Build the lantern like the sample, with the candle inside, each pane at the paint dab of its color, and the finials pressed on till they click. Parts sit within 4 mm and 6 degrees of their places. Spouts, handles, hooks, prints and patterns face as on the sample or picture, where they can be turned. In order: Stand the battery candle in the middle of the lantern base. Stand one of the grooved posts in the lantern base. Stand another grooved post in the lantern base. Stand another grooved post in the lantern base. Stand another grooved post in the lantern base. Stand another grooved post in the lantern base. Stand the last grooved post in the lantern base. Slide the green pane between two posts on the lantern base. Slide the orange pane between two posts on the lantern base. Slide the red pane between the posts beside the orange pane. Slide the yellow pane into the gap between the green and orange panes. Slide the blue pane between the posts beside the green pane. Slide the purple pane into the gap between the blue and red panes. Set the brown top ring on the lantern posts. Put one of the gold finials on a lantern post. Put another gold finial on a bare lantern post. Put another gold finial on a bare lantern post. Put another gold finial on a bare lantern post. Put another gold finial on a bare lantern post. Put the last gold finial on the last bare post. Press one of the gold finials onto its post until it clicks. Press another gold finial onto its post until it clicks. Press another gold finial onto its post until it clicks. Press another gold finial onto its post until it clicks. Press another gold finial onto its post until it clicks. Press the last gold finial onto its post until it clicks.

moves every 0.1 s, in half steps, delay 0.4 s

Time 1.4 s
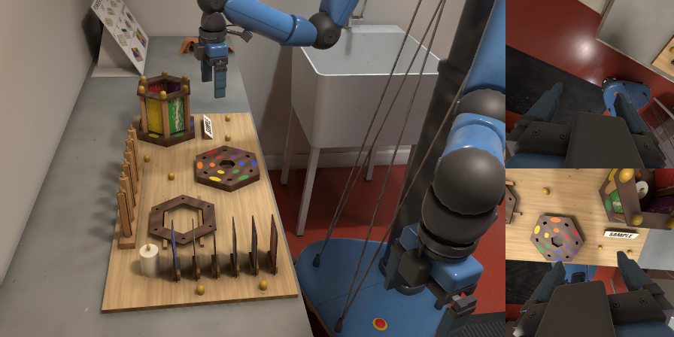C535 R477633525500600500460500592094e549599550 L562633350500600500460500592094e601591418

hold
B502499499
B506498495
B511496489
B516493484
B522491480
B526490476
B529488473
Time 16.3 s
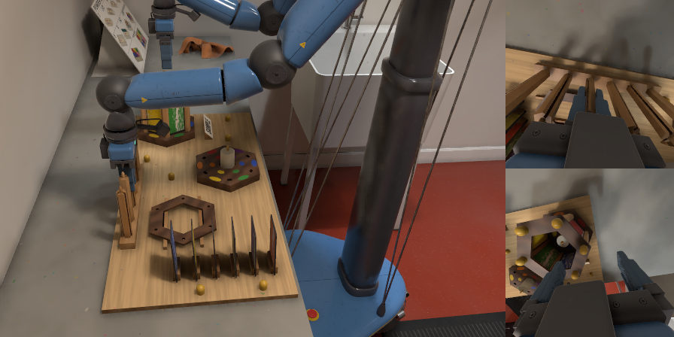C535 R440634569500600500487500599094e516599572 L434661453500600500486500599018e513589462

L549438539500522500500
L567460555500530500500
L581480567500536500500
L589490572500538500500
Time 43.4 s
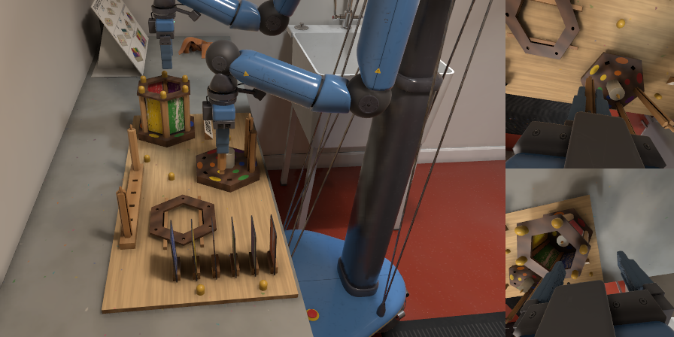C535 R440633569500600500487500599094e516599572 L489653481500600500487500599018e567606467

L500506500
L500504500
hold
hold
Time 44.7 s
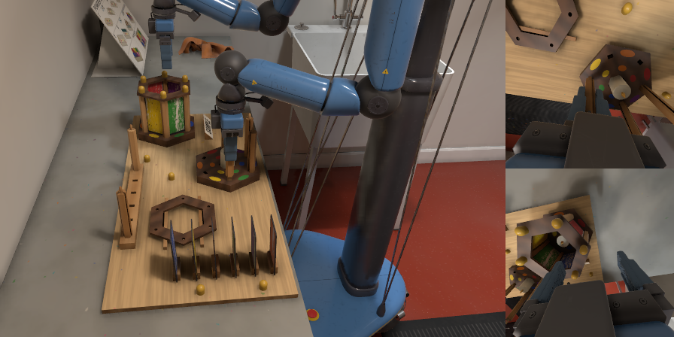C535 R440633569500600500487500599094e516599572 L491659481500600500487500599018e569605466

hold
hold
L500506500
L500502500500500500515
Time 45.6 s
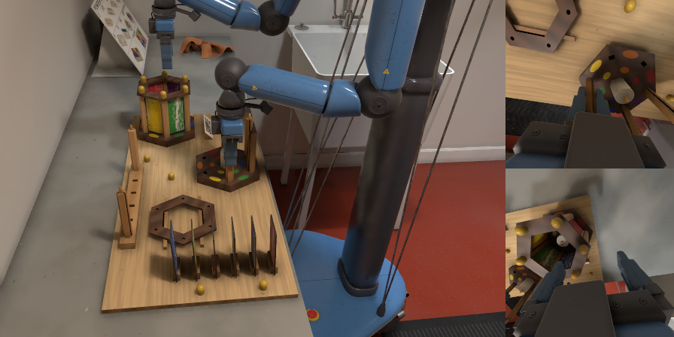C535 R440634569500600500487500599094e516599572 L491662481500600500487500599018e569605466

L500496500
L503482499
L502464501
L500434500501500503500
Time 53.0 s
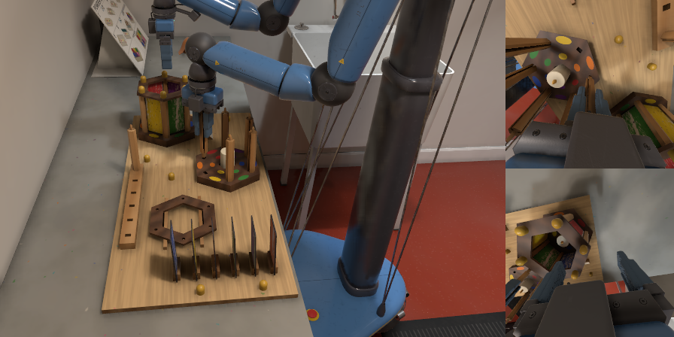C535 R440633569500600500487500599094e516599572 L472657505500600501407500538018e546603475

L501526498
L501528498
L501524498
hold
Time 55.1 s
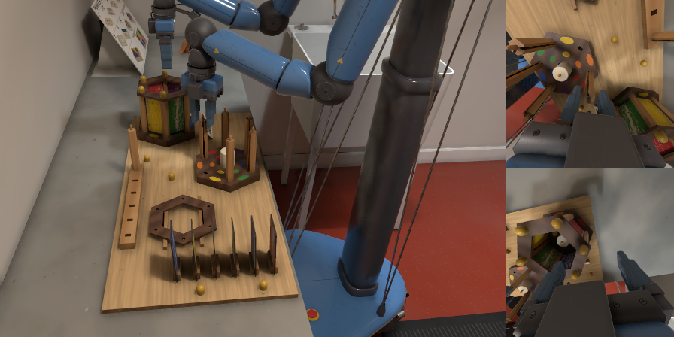C535 R440633569500600500487500599094e516599572 L472643505500600501407499538033e544603475

L393506463
L383508460
L386508459499500502500
L403508465
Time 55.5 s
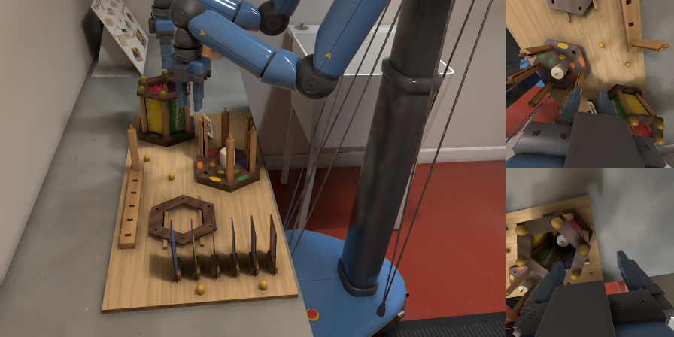C535 R440633569500600500487500599094e516599572 L459636501500600501407500538033e532599477

L427510474
L455518485
L480522494
L496514499
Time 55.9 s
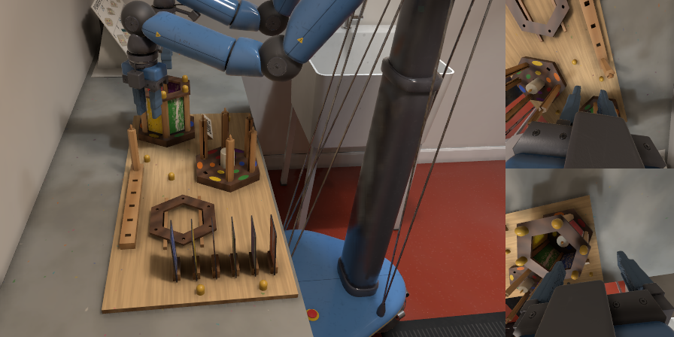C535 R440634569500600500487500599094e516599572 L435638492501600500407501538033e513589477

L500504500
hold
hold
L500512500
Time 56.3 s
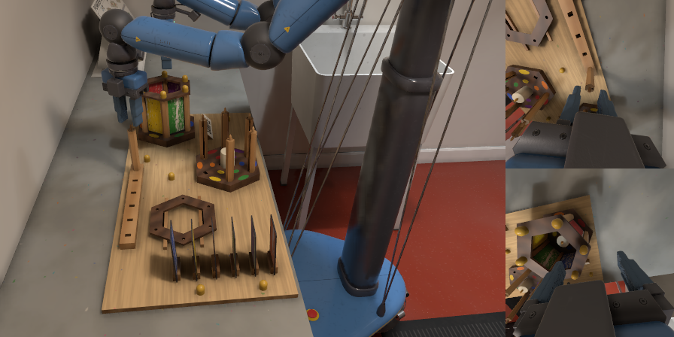C535 R440634569500600500487500599094e516599572 L429642490500600500407500538033e508585477

L500526500
L500544500
L500558500
L502564501
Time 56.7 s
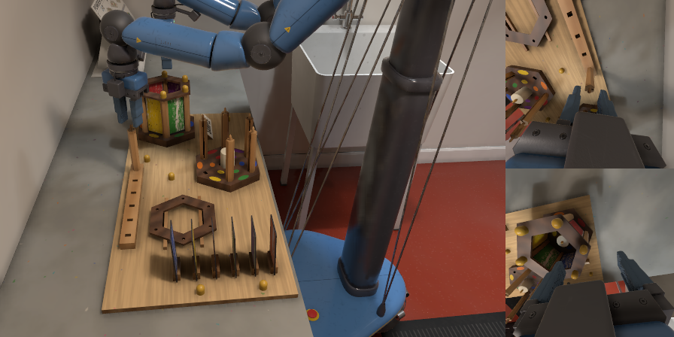C535 R440633569500600500487500599094e516599572 L429643490500600500407500538033e508585477

L503562499
L501548498
L500532500500500500468
L500514500
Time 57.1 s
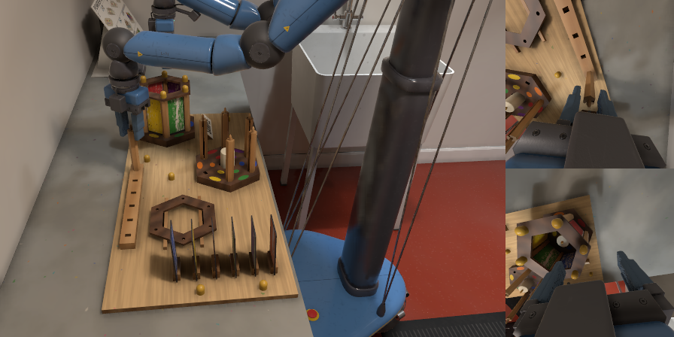C535 R440633569500600500487500599094e516599572 L429655490500600500407500538033e507584477

L500506500
hold
hold
hold
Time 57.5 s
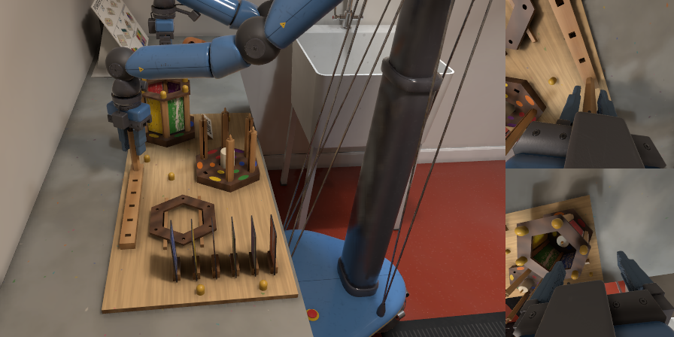C535 R440633569500600500487500599094e516599572 L429663490500600500407500538026e505582477

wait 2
L502488501
L502472501
L503454499500502500500
L506442499500504500500
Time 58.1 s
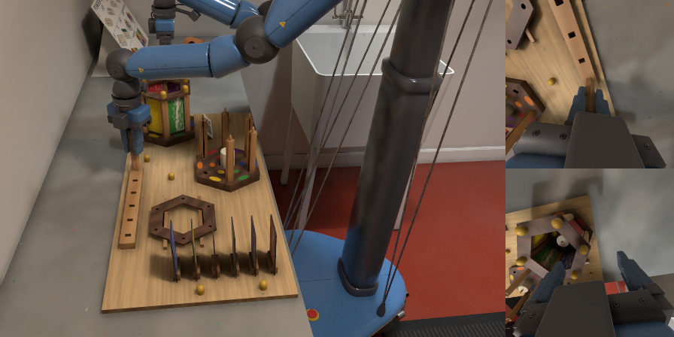C535 R440633569500600500487500599094e516599572 L429663490500600500407500538018e505582477

L517444499500510500500
L533452497500520500500
L554470497498536499500
L572490496498548499500
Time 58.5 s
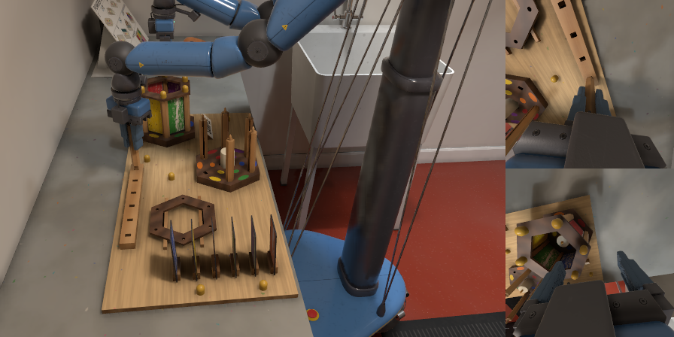C535 R440634569500600500487500599094e516599572 L429656490500600500408500539018e508585477

L583506497500554500500
L586514496501556498500
L586518496499556497500
L586518496498556499500
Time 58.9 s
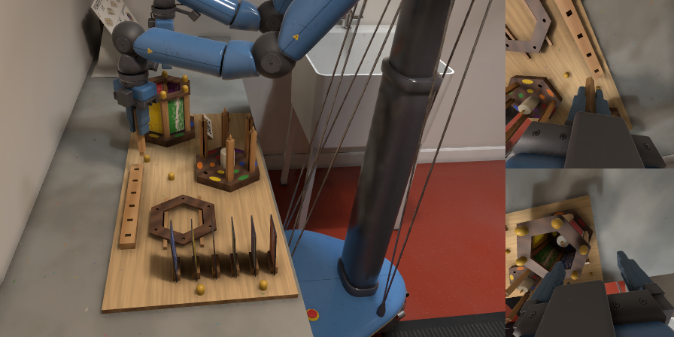C535 R440634569500600500487500599094e516599572 L438647490500600500418500557018e519593475

L584518495500556500500
L579516496501552498500
L563512498501542498500
L544510498500530500500
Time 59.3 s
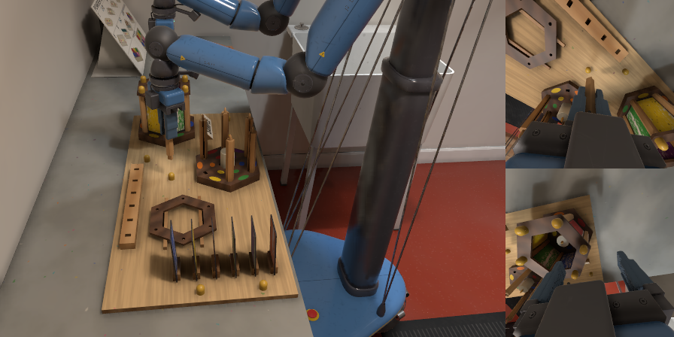C535 R440633569500600500487500599094e516599572 L457650489500600500448500586018e537601473

L524512499500516500500
L509514501
L500512500
L498510499
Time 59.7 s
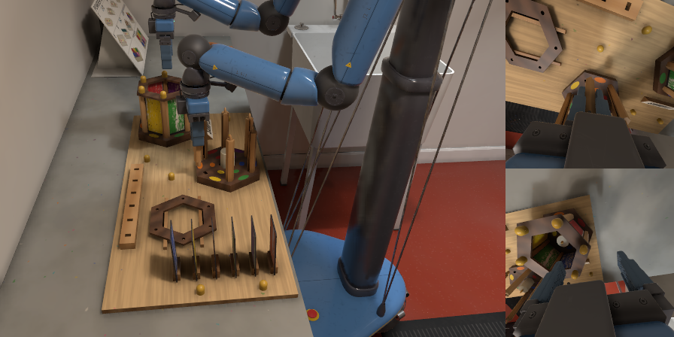C535 R440633569500600500487500599094e516599572 L473653488500600500482500598018e551604470

L500506500500500500500
hold
L500500500
hold
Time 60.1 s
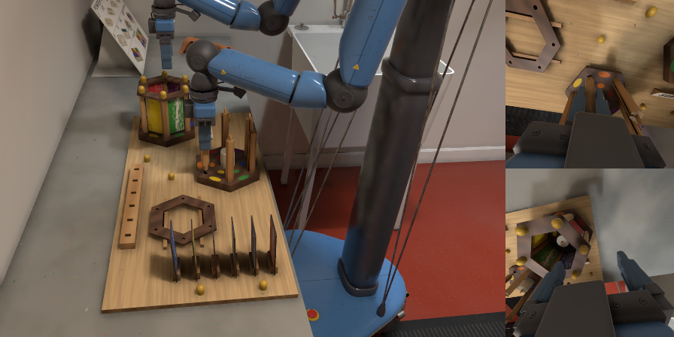C535 R440634569500600500487500599094e516599572 L474656488500600500486500599018e552605470

L500500500
hold
hold
L501504498
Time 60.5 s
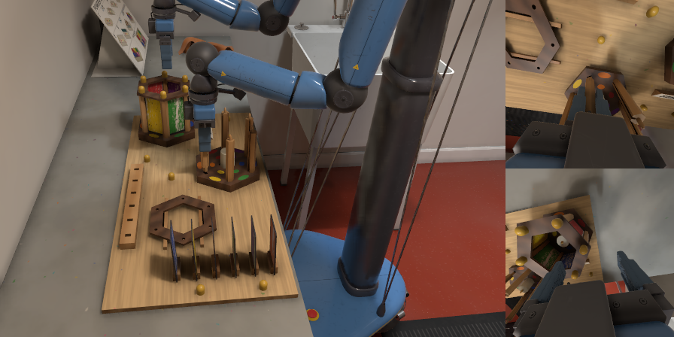C535 R440633569500600500487500599094e516599572 L474657488500600500486500599018e552605470

L501510498
L503518499
L502524501
L500526500
L501528498
L501524498
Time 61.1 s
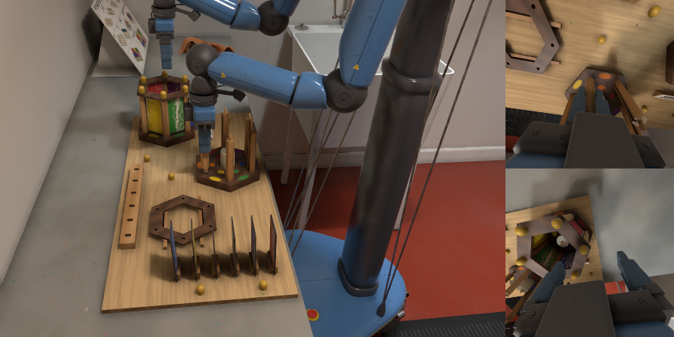C535 R440633569500600500487500599094e516599572 L474658488500600500486500599018e552605470

hold
hold
L501508498
L500502500500500500514
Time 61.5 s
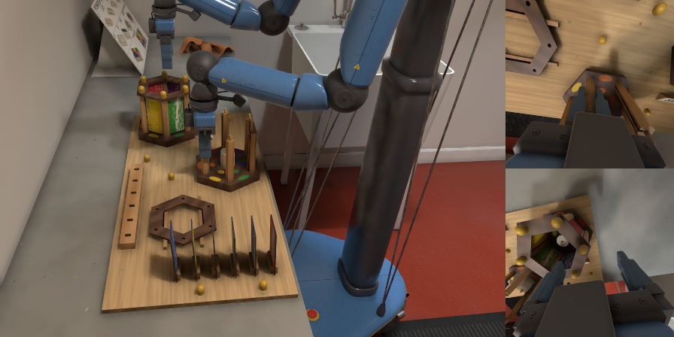C535 R440633569500600500487500599094e516599572 L475662488500600500486500599018e552605470

hold
hold
hold
hold
hold
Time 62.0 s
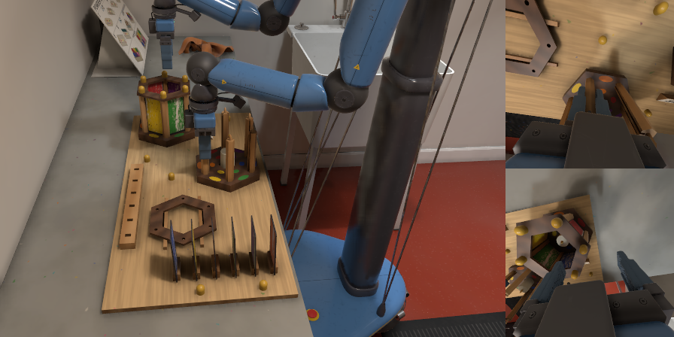C535 R440634569500600500487500599094e516599572 L474662488500600500486500599018e552605470

R502500501 L500496500
R505500510501498503500 L501484498
R512498522501496506500 L501468498
R524498544501492506500 L502440501
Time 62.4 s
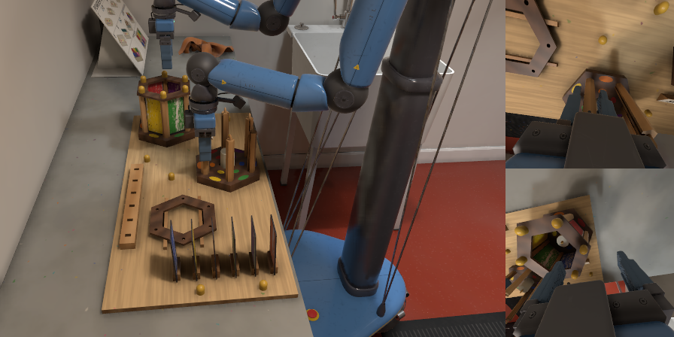C535 R440633569500600500487500599094e516599572 L474662488500600500486500599032e552605470

R535496563503488507500 L502420501
R545496582505486508500 L502420501
R550496592505484508500 L501434498500496500500
R550496595506484506500 L506454487499484502500
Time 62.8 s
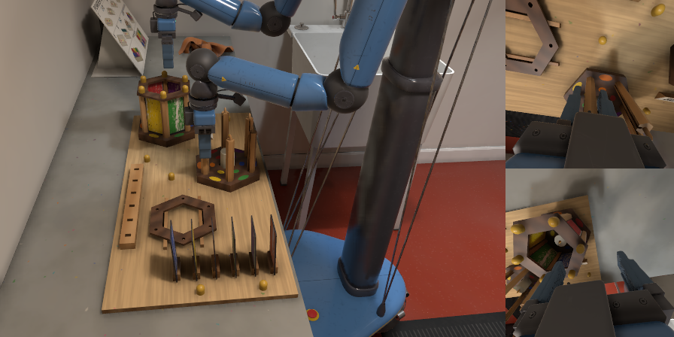C535 R442633572497600501484499599094e520600574 L475657487500600500486500599032e552605470

R550496592507484507500 L515470474499470504491
R546496583507486507500 L523482460499450504500
R540496571506488506500 L531486449500436507500
R528496552504490505500 L535488442501428510500
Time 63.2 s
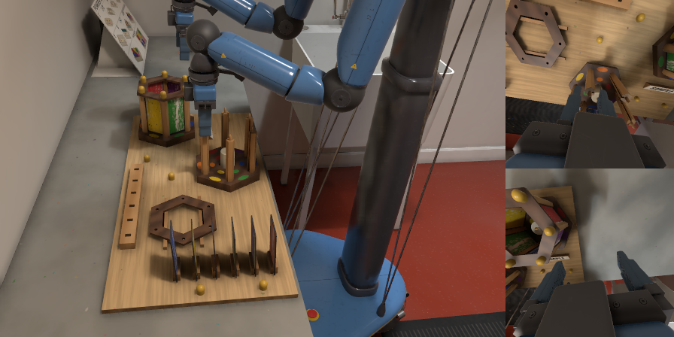C535 R452632591492600502473495596094e531603578 L475641487499600500483500599032e551604470

R518498531503494502500 L535488442501426510500
R507498514 L534488441503426509500
L534488441505428510500
L533488443507428512500
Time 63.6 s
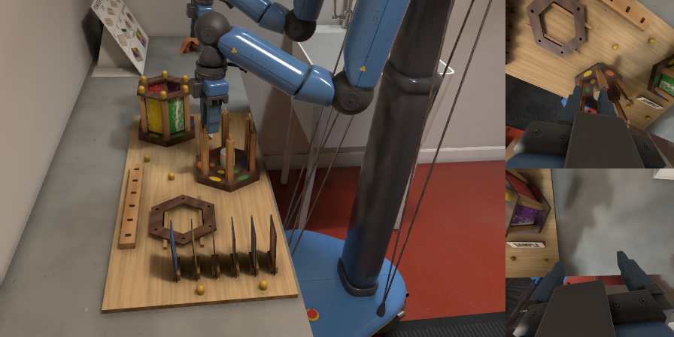C535 R461632608486599505464490593094e539605579 L480637478494600499446498584027e560605468

L534488444507428512500
L532488447508434510500
L529490452506442509500
L522494466506458506500
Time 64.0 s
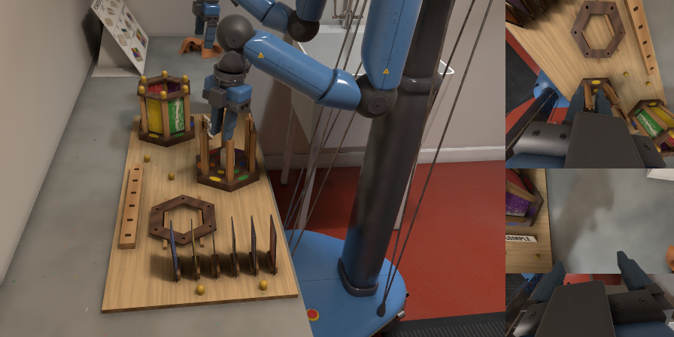C535 R463631611485599506462489592094e539605579 L488634465487599498410489542023e571605467

L512496482502474504500
L504498491502488501500
hold
L500500500500500500500
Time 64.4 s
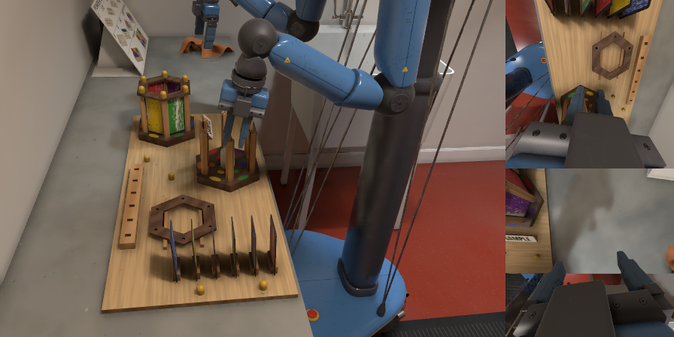C535 R463631611485599506462489592094e539605579 L495632453481598496402481495023e579604470

hold
hold
B498505500
B494514500
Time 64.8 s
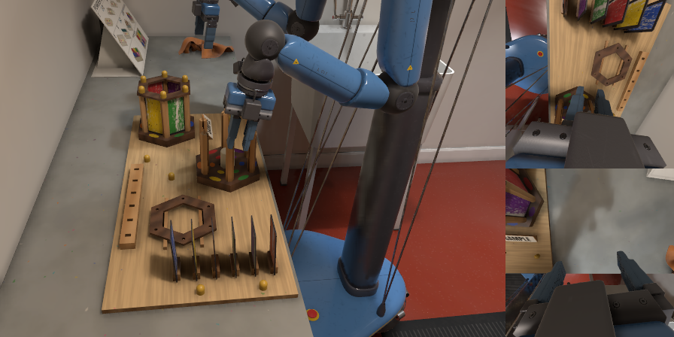C535 R462631611485599506462489592094e539605579 L495632452481598496403480487023e579604470

B490524500
B487532500
B485538500
B483542499
